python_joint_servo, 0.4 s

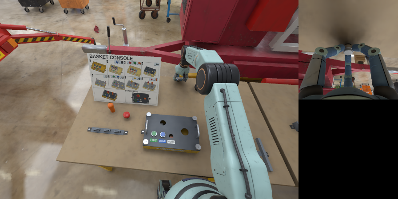R joints -5 65 47 1 53 -63, 718 65 28, 17 3 -98, 37 92 9, 22, tips 0 -19 146, 16 10 146, -16 9 146. Torso joints 309. Base. Camera 42 217 701, 57 5 -82, 10 -100 0
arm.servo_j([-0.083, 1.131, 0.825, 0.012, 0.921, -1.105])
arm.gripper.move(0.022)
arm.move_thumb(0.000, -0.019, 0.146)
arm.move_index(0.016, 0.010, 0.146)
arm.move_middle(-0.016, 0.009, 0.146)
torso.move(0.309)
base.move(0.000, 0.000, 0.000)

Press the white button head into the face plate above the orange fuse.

arm.servo_j([-0.122, 0.853, 1.259, -0.054, 0.761, -0.822])
arm.gripper.move(0.007)
arm.move_thumb(0.000, -0.001, 0.137)
arm.move_index(-0.007, -0.003, 0.132)
arm.move_middle(0.007, -0.004, 0.132)
